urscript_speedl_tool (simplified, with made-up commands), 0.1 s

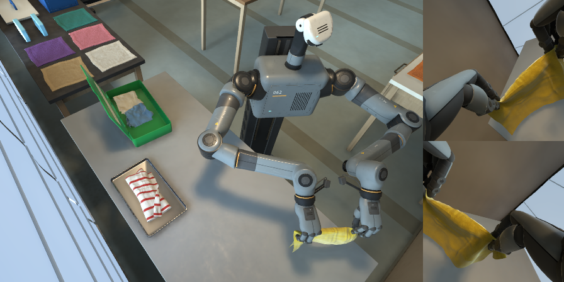R 355 928 301, 2 99 -14, 12 -14 -98, 0, tips 15 41 124, 24 50 125, 6 52 126, -13 48 121. L 533 922 318, -1 99 -14, -1 14 99, 0, tips 16 -39 124, 24 -51 125, 6 -51 125, -13 -47 121. Base. Camera 1106, 2 80 60, 100 -3 0

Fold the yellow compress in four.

right: speedl(in_tool([0.000, 0.000, 0.000, 0.00, 0.00, 0.00]), a=5)
right: rq_move(255)
right: set_thumb([0.000, 0.000, 0.000])
right: set_index([0.000, 0.000, 0.000])
right: set_middle([0.000, 0.000, 0.000])
right: set_ring([0.000, 0.000, 0.000])
left: speedl(in_tool([0.003, -0.003, -0.005, 0.00, 0.00, 0.00]), a=5)
left: rq_move(255)
left: set_thumb([0.000, 0.000, 0.000])
left: set_index([0.000, 0.000, 0.000])
left: set_middle([0.000, 0.000, 0.000])
left: set_ring([0.000, 0.000, 0.000])
set_base([-0.075, 0.001, -0.44])
